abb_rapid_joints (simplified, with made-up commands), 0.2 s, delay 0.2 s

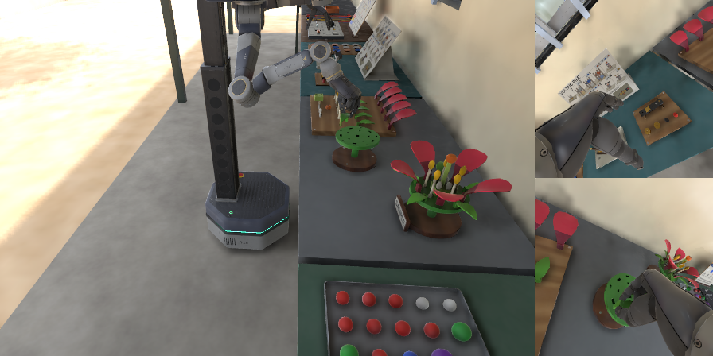R joints 85 47 -66 103 35 -82 22, 454 -451 996, 0 2 -100, 90 -44 -1, 2, tips 15 35 124, 16 59 125, 6 45 63, -10 43 56, -22 42 51. L joints -17 99 82 122 -66 -101 -102, 370 371 1112, -1 0 -100, -100 0 1, 96, tips 15 12 123, 21 -106 124, 4 -106 125, -13 -107 122, -28 -104 102. Torso joints 649. Base. Camera 272 -1591 1519, -8 81 -58, 100 9 -2
T_ROB_R: MoveAbsJ [85.3,46.9,-66.0,103.3,34.7,-82.1,22.4], v10, fine, tool0;
T_ROB_R: g_MoveTo 1.9;
T_ROB_R: Set_thumb [15.4,35.3,124.3];
T_ROB_R: Set_index [16.1,59.3,125.1];
T_ROB_R: Set_middle [6.5,45.2,62.5];
T_ROB_R: Set_ring [-9.8,43.2,55.5];
T_ROB_R: Set_little [-21.9,41.6,51.0];
T_ROB_L: MoveAbsJ [-17.0,98.7,81.6,122.4,-66.0,-101.5,-101.7], v10, fine, tool0;
T_ROB_L: g_MoveTo 96.0;
T_ROB_L: Set_thumb [15.1,12.0,123.1];
T_ROB_L: Set_index [21.1,-105.7,124.2];
T_ROB_L: Set_middle [4.0,-106.2,125.3];
T_ROB_L: Set_ring [-12.5,-106.9,121.5];
T_ROB_L: Set_little [-28.1,-104.4,102.2];
Set_torso [649.1];
Set_base [0.0,0.0,0.0];

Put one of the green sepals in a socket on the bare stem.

T_ROB_R: MoveAbsJ [84.4,49.6,-61.6,94.0,24.3,-84.6,36.6], v300, fine, tool0;
T_ROB_R: g_MoveTo 0.4;
T_ROB_R: Set_thumb [16.0,46.9,120.5];
T_ROB_R: Set_index [17.6,49.2,121.6];
T_ROB_R: Set_middle [6.5,45.2,62.4];
T_ROB_R: Set_ring [-9.9,43.5,55.3];
T_ROB_R: Set_little [-21.5,41.6,51.0];
T_ROB_L: MoveAbsJ [-17.0,98.7,81.5,122.3,-66.1,-101.5,-101.7], v10, fine, tool0;
Set_base [-0.2,-0.2,0.0];
